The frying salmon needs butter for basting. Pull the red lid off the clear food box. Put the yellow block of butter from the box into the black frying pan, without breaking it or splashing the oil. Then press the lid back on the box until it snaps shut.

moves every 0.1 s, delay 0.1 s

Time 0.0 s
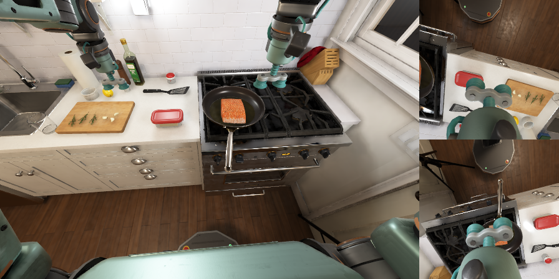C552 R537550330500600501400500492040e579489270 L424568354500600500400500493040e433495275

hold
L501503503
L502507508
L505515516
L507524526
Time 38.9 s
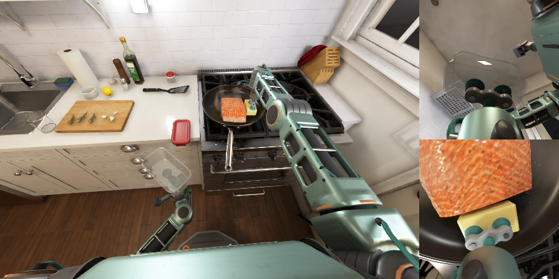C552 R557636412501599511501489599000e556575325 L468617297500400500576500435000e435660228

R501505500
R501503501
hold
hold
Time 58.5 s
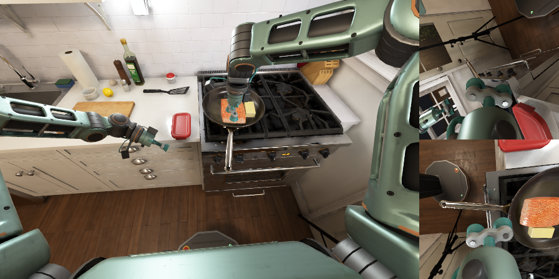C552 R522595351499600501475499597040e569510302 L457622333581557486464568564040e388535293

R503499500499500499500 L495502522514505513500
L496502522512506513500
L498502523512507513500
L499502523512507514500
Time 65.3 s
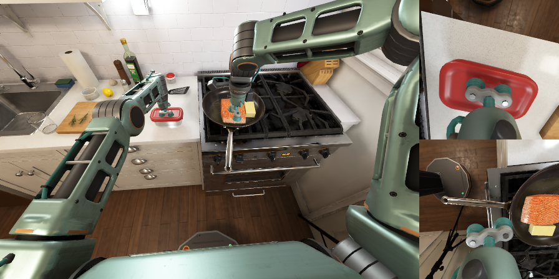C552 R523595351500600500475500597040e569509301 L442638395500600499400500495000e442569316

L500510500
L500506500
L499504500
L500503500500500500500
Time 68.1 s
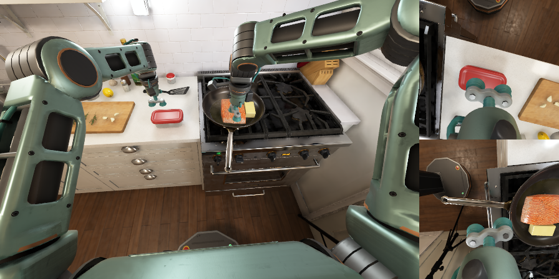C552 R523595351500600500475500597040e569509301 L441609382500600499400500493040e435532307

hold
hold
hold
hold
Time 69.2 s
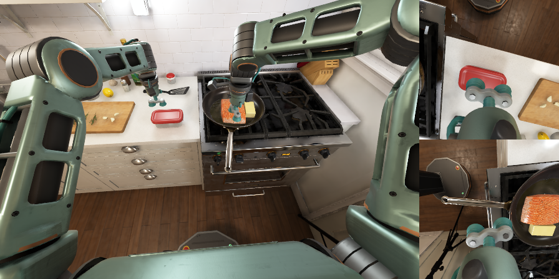C552 R523595351500600500475500597040e569509301 L441609382500600499400500493040e435532307

hold
hold
hold
hold
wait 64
done
